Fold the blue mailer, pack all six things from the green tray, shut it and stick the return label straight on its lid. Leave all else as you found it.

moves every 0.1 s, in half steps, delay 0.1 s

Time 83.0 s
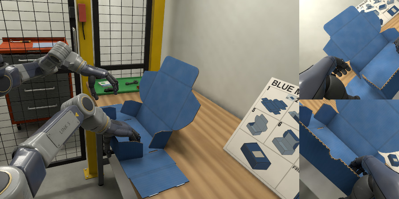C524 R480616403510599507580488559076t515502624i521593625m504592625r488592622l473593608e448571306 L457589459532595496406532490063t515493625i521413626m504416626r487414622l473415609e373580515

L463506538509530484500t500496500i500507500m500505500r500505500l500504500
L463514531506528481500t500497500i501504500m500505500r500505500l500504500
L464524524502526478500t500496500i501504500m500504500r500505500l500503500
Rm501499502 L465534515497524475500t500496500i500503500e409604447
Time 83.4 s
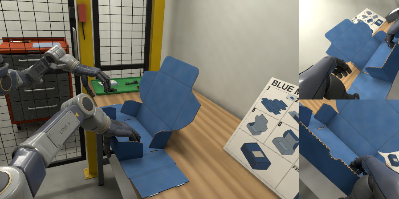C524 R480616403510599507580488559076t515502624i521593625m504592625r488592622l473593608e448571306 L449591467544589492411545512051t515488625i521421626m504422626r487420622l473420609e352596514

L465542509492522473500t500496500m500502500r500503500l500501500
L465546505492520473500i500503500
L467548502491518471500t501492499i500506499m500503499l500501500e453622377
L466548500491520471500t500498500i500502500m500501500e483622354
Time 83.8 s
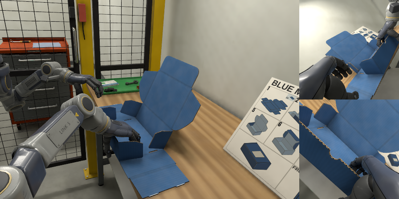C524 R480616403510599506580488559076t515502624i521593625m504593625r488592622l473593608e448571306 L441601468561576478428565522042t515482624i521426626m504425625r487424622l473421609e332628490

L468546501492520473500i500499500r500501500l500501500e523610341
L472544500493520475500e566592340
Rm501498503 L474544499493518477500e578564361
L480536499494514485500e554532411
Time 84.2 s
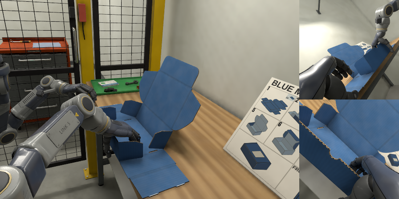C524 R480616403510599506580488559076t515502624i521593625m504593625r488592622l473593608e448571306 L435608468571561466445579526041t515481625i521425626m504425626r487424622l473422609e338645463

L491520499498508494500
hold
hold
Rm500498503
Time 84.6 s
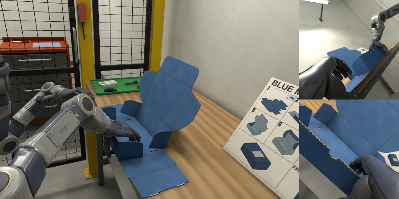C524 R480616403510599506580488559076t515502624i521593625m504593625r488592622l473593608e448571306 L433611468573557461450582527041t515481625i521425626m504425626r487424622l473422609e345649451

L514512508
L535530519e509500514
L551532528e515498529
L558518529
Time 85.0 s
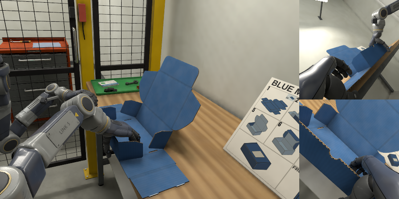C524 R480616403510599507580488559076t515502624i521593625m504593625r488592622l473593608e448571306 L438615470572557461450582527041t515481625i521425626m504425626r487424622l473422609e346649453

L547488523500502500500
L524452512500504500500
L512432504500510500500
L515428499499520498500
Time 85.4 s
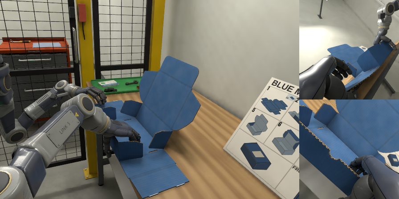C524 R480616403510599507580488559076t515502624i521593625m504592625r488592622l473593608e448571306 L446610474571557459450582529042t515482625i521425626m504425626r487425622l473422609e347646467

L521432492499526496500
L528436483496530495500e537450580
L534438476496532495500t500498500
L537442473496532495500
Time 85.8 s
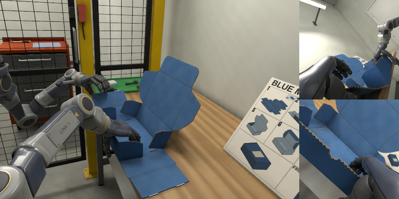C524 R480616403510599506580488559076t515502624i521593625m504592625r488592622l473593608e448571306 L450595471562555444459584537044t515484625i521425626m504425626r487425622l473422609e352636486

L540448465494530496500t500497499
L545456461494528496500t500496499
L550464457497526497500
L551472453497522497500e566462516
